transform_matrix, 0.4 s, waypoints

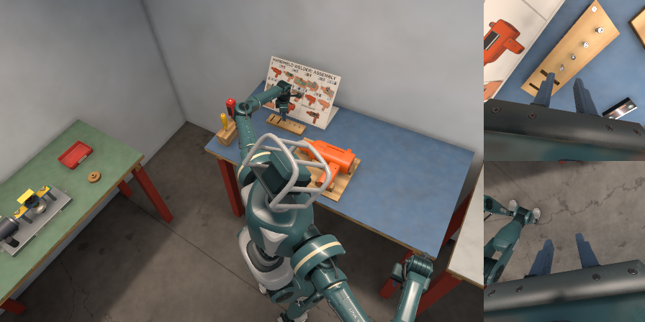R 302 -390 157, 0 0 -100, 52 -85 0, 38. L 412 630 84, 0 0 -100, -50 -86 0, 33. Base. Camera -237 -529 1471, 18 58 -80, 89 -44 -12
right matrix: 0.852 0.523 -0.002 0.302 0.523 -0.852 0.003 -0.390 0.000 -0.003 -1.000 0.157; gripper: 0.038
left matrix: 0.865 -0.503 -0.004 0.412 -0.503 -0.865 -0.002 0.630 -0.002 0.004 -1.000 0.084; gripper: 0.033
base: 0.000 0.000 0.000

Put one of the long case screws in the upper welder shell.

right matrix: 0.852 0.524 -0.002 0.302 0.524 -0.852 0.003 -0.389 0.000 -0.004 -1.000 0.157
left matrix: 0.867 -0.498 0.001 0.420 -0.498 -0.867 0.000 0.633 0.001 0.000 -1.000 0.044
